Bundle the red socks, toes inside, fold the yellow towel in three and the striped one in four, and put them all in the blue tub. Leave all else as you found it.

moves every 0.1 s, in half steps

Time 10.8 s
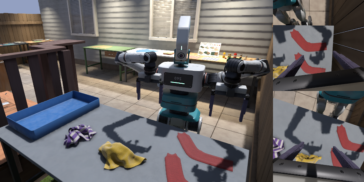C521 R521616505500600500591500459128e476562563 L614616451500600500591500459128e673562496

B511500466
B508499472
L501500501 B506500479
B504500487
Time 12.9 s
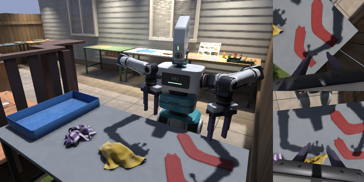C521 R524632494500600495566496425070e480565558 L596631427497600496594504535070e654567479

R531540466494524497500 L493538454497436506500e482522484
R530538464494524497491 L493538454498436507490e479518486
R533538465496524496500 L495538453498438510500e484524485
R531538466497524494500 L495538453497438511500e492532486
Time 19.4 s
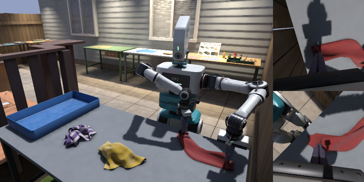C521 R578672503504600501509500400003e513576534 L622672441513597522414500551003e666588477

R510538520 L512538519
R507524513500500500516 L507526513500500500515
R503512506
hold
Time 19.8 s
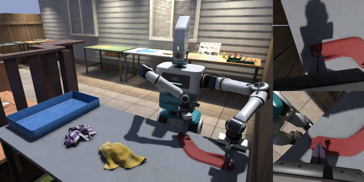C521 R580678506504600500509500400003e515578533 L624678444513597522414500551003e668591478

R500500500 L500500500
hold
hold
R500500500500500500508 L501500499500500500508
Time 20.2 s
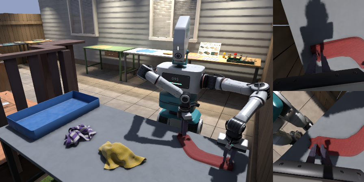C521 R580678506504600500509500400019e515578533 L624678444513597522414500551018e669591478

R500498506497500497500 L503498497503500500500
R501496510494500497519 L506496495507500502519
R499494514490500495500 L507492490513500505500
R501494518489500494508 L510490488515500505509
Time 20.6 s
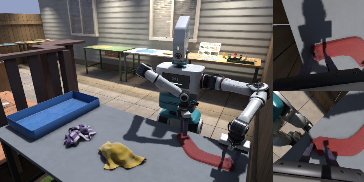C521 R580677508506600496509496400046e513576534 L625677443511596528414495550045e667591477

R501494518489500494500 L510490491513502505500
R502496514493500495500 L507494493508502503500
L504498496504500502500
R501500501500500500500
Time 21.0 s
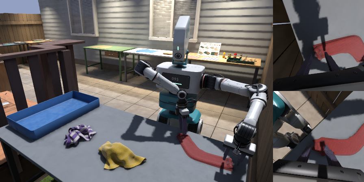C521 R580676511510599491508490401054e511572536 L627675441509594534414489550054e665592476

hold
hold
R500508500 L500508500
R500516500 L500518500
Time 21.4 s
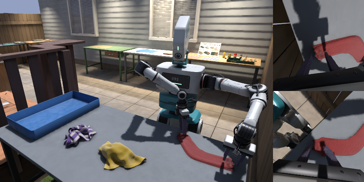C521 R580677511509599491508490401054e511573536 L627677441509594534414489550054e665592476

R500524500e509506495 L501526499
R500530500 L500530500
R499526499 L500526500
R500518497500500500473 L499518501500500500473
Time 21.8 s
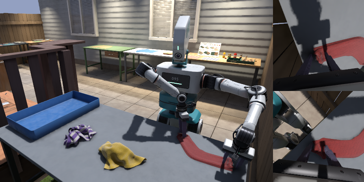C521 R580682511510599491509490401054e513575535 L627681441509594534414490550054e664594475

R500512489 L490512504
R501512477500500500460 L481512509501500501460
R501512466497500500460 L474510516503500503460
R502510460493500498460 L467510520504502504460
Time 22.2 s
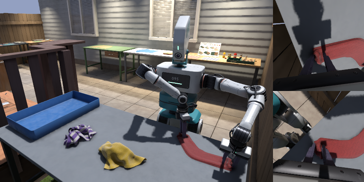C521 R581682507509599492509491401016e513577534 L624682443510594534414491550028e663594475

R501508472493500498490 L478508515504500504461
R499508490497500500493
R499508499500500500495
L500506500
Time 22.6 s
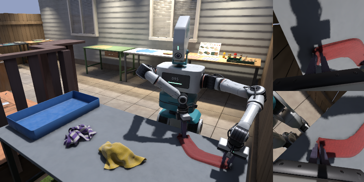C521 R581682506509599490509489401017e514577534 L622682444508593535414489550011e662594474

L500506500500500500500
R499508499500500500490
R499508501501500501495
hold
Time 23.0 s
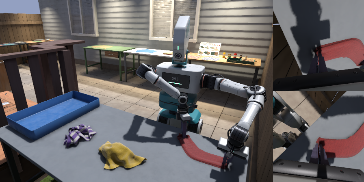C521 R581682505509599490509489401005e514577534 L622682444508594534414489550005e663594474

hold
R499508501501500499500
R499506499
R500496494504500502500
